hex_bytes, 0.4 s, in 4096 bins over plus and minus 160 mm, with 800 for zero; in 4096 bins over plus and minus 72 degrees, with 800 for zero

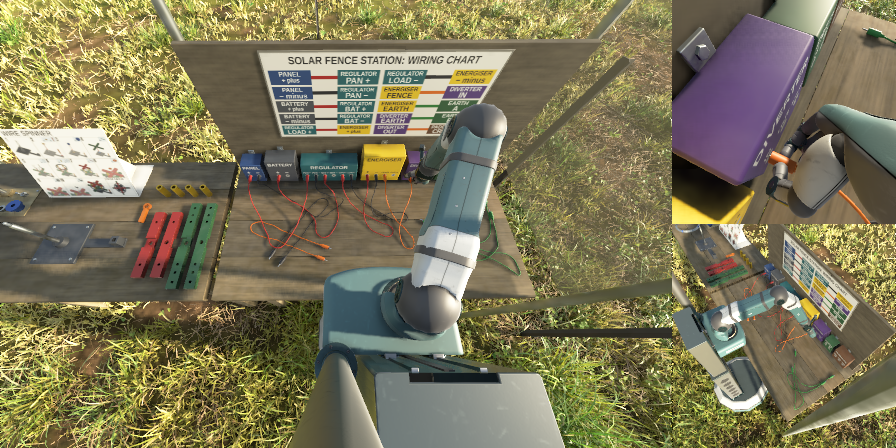R 331 830 638, -49 76 43, 85 53 2, 1, tips 18 35 106, 18 56 109, 6 46 62. Base. Head 0 64. Camera 896, 0 90 44, 100 0 0

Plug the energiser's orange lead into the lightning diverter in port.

8427FF814800800800FFF7E47F87FF800800800800800800800800800800800
